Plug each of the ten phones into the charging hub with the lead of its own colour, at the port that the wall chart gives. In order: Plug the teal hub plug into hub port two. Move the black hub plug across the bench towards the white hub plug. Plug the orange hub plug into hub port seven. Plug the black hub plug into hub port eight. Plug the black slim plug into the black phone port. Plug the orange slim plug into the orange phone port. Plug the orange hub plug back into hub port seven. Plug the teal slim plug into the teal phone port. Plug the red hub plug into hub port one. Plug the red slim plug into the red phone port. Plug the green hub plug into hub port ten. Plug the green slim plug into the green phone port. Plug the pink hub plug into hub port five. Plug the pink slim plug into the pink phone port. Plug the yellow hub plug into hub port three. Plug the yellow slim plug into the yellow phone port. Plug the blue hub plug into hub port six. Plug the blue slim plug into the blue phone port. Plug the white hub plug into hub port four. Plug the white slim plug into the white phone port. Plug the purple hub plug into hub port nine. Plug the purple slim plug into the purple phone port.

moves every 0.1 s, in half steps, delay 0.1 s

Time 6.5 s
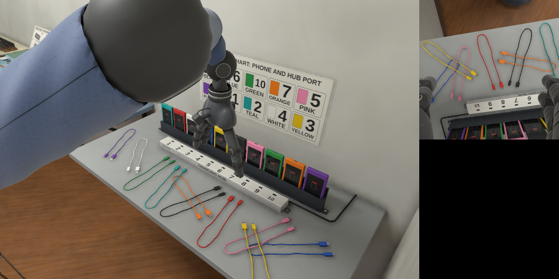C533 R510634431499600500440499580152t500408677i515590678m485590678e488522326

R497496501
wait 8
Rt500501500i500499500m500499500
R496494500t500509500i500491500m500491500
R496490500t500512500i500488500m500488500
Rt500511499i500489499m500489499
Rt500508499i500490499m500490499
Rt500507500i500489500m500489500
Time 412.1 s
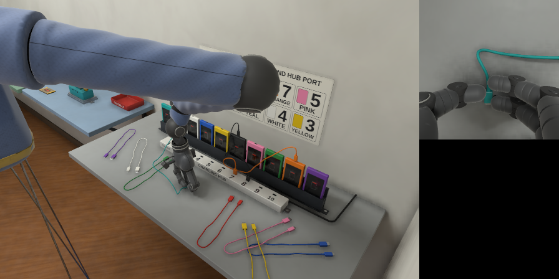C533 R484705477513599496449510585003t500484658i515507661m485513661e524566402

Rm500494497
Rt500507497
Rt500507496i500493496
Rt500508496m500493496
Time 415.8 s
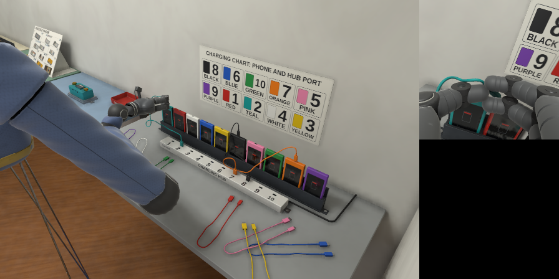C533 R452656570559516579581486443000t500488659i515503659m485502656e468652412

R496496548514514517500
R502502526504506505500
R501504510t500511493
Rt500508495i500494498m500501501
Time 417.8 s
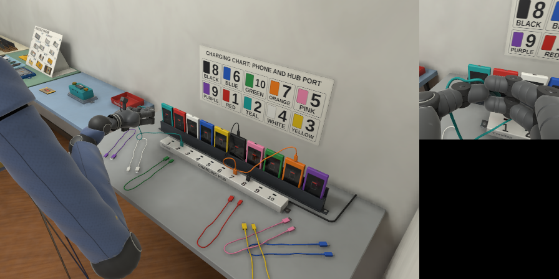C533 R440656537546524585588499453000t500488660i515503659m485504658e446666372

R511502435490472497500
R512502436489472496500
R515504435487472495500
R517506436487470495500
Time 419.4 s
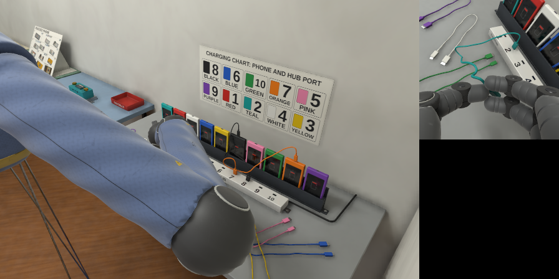C533 R464672484490575565592482534000t500488660i515503659m485504658e504587324

R541524443449490493500e539478565
R539526442448492492500e540486577
R540528440448496492500e537492582
R539534437450498491500
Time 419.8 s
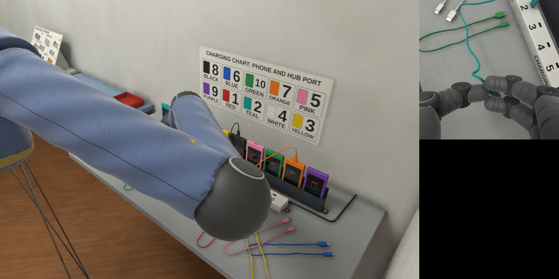C533 R472678471491592537589491545000t500488660i515503659m485504658e510582335

R539538433453500490500
R539542430459504491500e521488557
R537548429466506491500e524464543
R536550431477506492500e515462515
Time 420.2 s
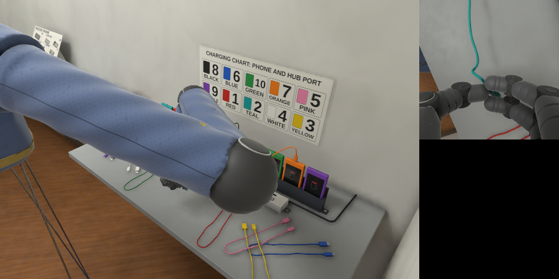C533 R480687455496600509589499545000t500488660i515503659m485504658e515582347

R535554437485504494500
R528552445493502496500
R521546457t500505496i500496499
R513532473
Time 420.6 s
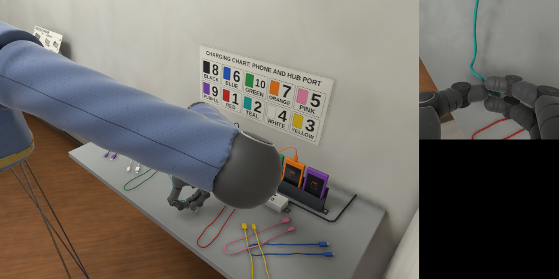C533 R487699443499600500590501543000t500488660i515503659m485504658e516578346

R506520485t500504497i500497499m500501501
R501508494m500502501
R499502497i500497499
hold
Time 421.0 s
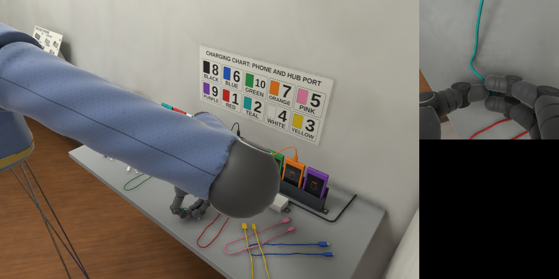C533 R489703440500600500590500543000t500488660i515503660m485505659e514579342

hold
R498498495
R499498490
R500498488
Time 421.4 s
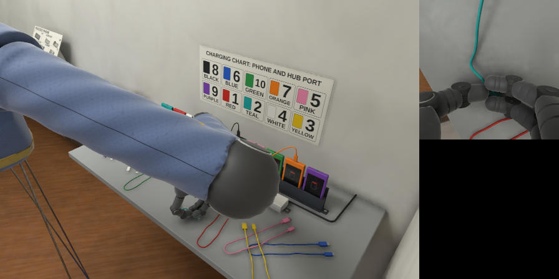C533 R489703439500600500590500543000t500488660i515503660m485506659e514579342

R498498487
R500496488
R498496492
R498498499
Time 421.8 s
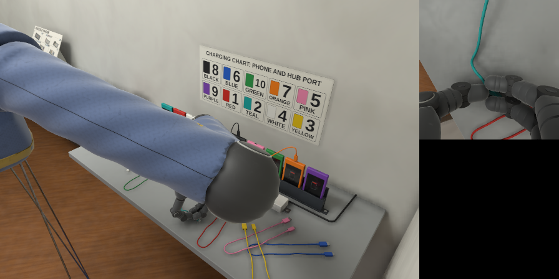C533 R490703437500600500590500543000t500488660i515503660m485506659e513578339

R496498507
R494498515
R493498521
R493498526
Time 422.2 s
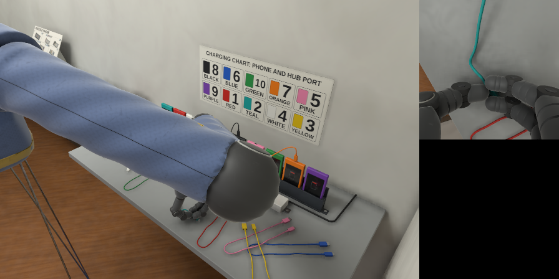C533 R489703438500600500590500543000t500488660i515504660m485506659e514578340

R493500528m500499500
R495500518
hold
hold
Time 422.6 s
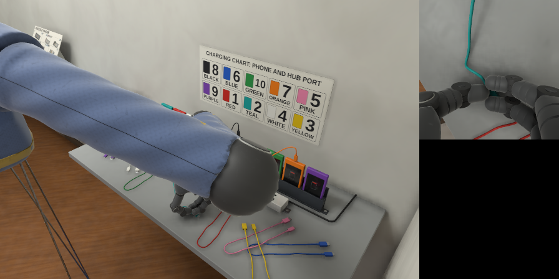C533 R489704443500600500590500543000t500488660i515504660m485505659e515580345

hold
Rm500501500
Rt500501498i500501499m500504501
Rt500495499i500509500m500510501
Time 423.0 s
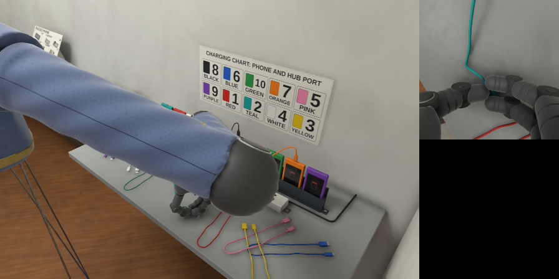C533 R488704442500600500590500543000t500488660i515504660m485505659e515580345

Rt500491499i500515500m500513501
Rt500491500i500514500m500511501
hold
hold
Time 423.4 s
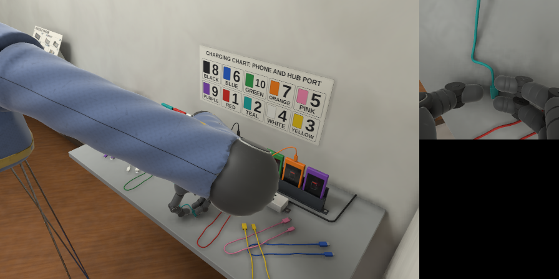C533 R488704443500600500590500543015t500480658i515518660m485518660e515580345

Ri500501500
hold
hold
hold
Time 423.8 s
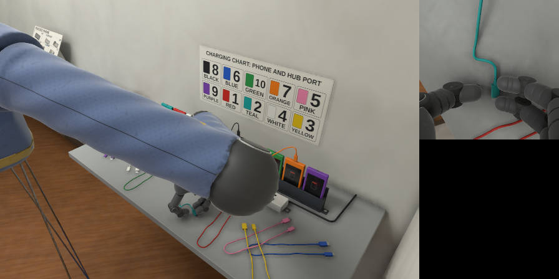C533 R488704443500600500590500543018t500479658i515520660m485519660e515580345

hold
R497476501t500502500i500499500m500499500
R499452502t500503499i500498499m500497499e506474494
R502430501t500501500i500499500m500499500e508462490
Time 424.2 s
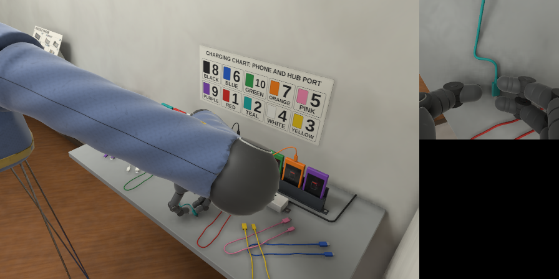C533 R488701442500600500590500543017t500480658i515519660m485519660e515580345

R504422502i500499500e508460490
R504436500e507466492
R503458499e505474496
R500478500e503484499
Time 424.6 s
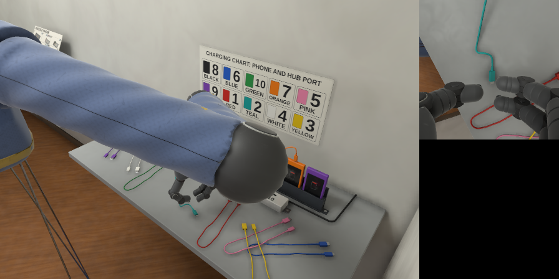C533 R490688443500600501590500543015t500481658i515518660m485518660e516572343

hold
hold
hold
hold
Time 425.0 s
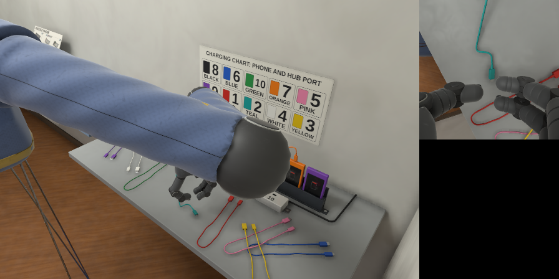C533 R490686443500600500590500543015t500480658i515518660m485518660e517570344

hold
hold
Re502488501
Re506474506
Re508468507
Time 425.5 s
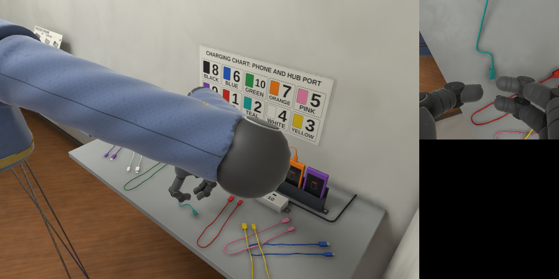C533 R490686442500600500590500543015t500480658i515518660m485518660e517569344

Re508468507
Re506474506
Re506474506
Re506472506
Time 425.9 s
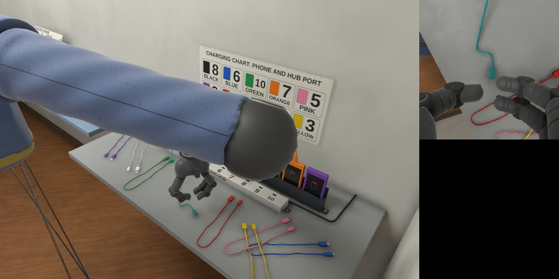C533 R490686443500600500590500543015t500480658i515518660m485518660e519563347

hold
hold
hold
hold
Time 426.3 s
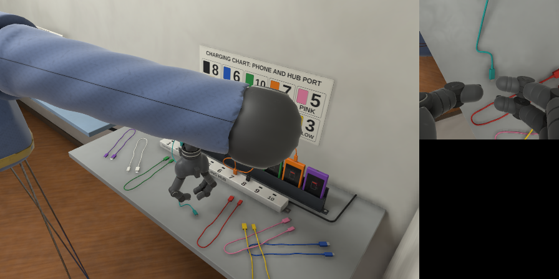C533 R490686443500600500590500543015t500480658i515518660m485518660e520559348

R498508504498500499500t500494500i500506500m500506500
R499522506498498499500
R499538511496496498500e505516523
R499550513497496496500i500502500m500502500e505520532
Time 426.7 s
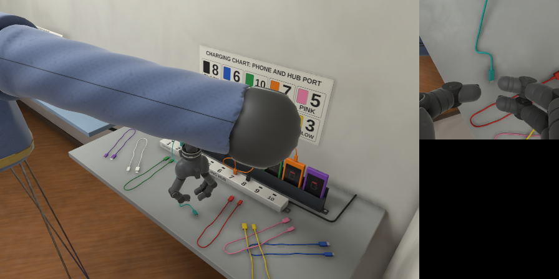C533 R490689443500600499590500543023t500476658i515522660m485522660e521561350

R499552511497496496500
R497544505
R497528501
R496516498
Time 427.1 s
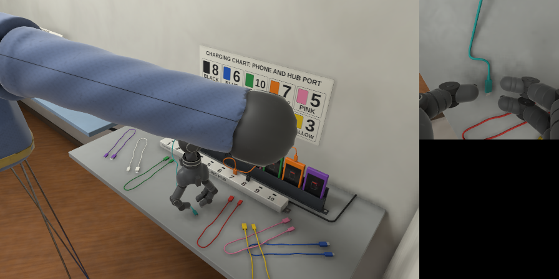C533 R491699445501600497589500546027t500474658i515524660m485524660e521565356

R497506501
hold
hold
hold
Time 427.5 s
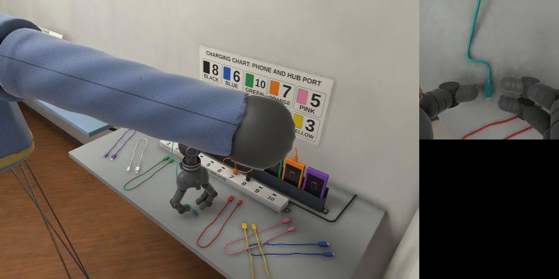C533 R490702445502600498589500546027t500474658i515524660m485524660e521567357

R511496504497498505500
R526498507496496511500
R521504507
R508510502
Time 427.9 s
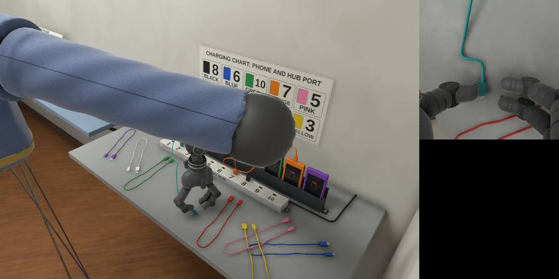C533 R494702446497600496588505547027t500474658i515524660m485524660e522566357

R496510500
R494506499
R492504498
R494504499
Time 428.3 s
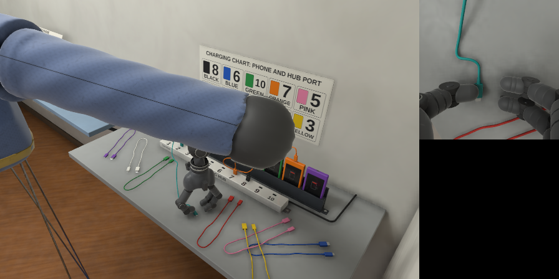C533 R494704446496600496588505547027t500474658i515524660m485524660e521567358

R494504499t500501500
hold
R496500498
Rt500500501
hold
